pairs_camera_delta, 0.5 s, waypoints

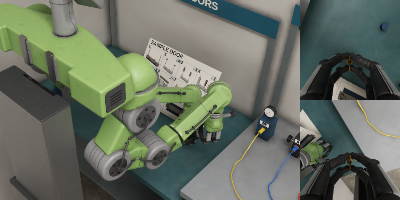R 218 143 1617, -6 65 76, 27 74 -61, 0, tips 19 -6 146, 18 7 147, -18 6 145, -18 -7 145. L 164 171 1849, -1 77 64, -99 -10 11, 0, tips 18 5 146, 18 -8 146, -18 -7 145, -18 6 146. Base. Camera 2121, 1 -77 -64

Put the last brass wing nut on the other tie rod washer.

R: position x=-71 y=-84 z=+27 rotation rx=+1.7 ry=-9.0 rz=-13.7 thumb thumb_x=+0 thumb_y=+32 thumb_z=-22 index index_x=+0 index_y=-46 index_z=-39 middle middle_x=+0 middle_y=-41 middle_z=-34 ring ring_x=+0 ring_y=+39 ring_z=-28 | L: position x=-64 y=-118 z=+33 rotation rx=+0.2 ry=-24.5 rz=-20.6 grip=+1 thumb thumb_x=+0 thumb_y=-31 thumb_z=-22 index index_x=+0 index_y=+44 index_z=-34 middle middle_x=+0 middle_y=+41 middle_z=-33 ring ring_x=+0 ring_y=-42 ring_z=-34 | base forward=+0 left=+0 turn_left=+0.0
